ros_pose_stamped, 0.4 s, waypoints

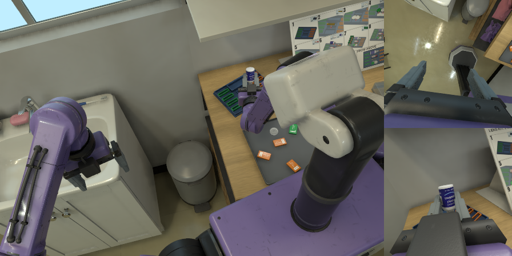R 656 -223 928, 89 -45 -3, -45 -89 0, 31. L 340 341 1205, 0 0 -100, 0 -100 0, 94. Base. Camera -71 197 1827, 56 -12 -82, -39 -91 -14
right_pose: {position: {x: 0.6557, y: -0.2231, z: 0.9277}, orientation: {x: 0.699, y: -0.166, z: 0.677, w: 0.161}}
right_gripper: {position: 0.0306}
left_pose: {position: {x: 0.3396, y: 0.3406, z: 1.2046}, orientation: {x: 1.000, y: 0.000, z: 0.000, w: 0.001}}
left_gripper: {position: 0.0940}
base: {forward: 0.0000, left: 0.0000, turn_left: 0.000}

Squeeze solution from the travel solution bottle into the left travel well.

right_pose: {position: {x: 0.6556, y: -0.2230, z: 0.9278}, orientation: {x: 0.698, y: -0.166, z: 0.677, w: 0.161}}
right_gripper: {position: 0.0010}
left_pose: {position: {x: 0.3396, y: 0.3405, z: 1.2047}, orientation: {x: 1.000, y: 0.000, z: 0.000, w: 0.001}}
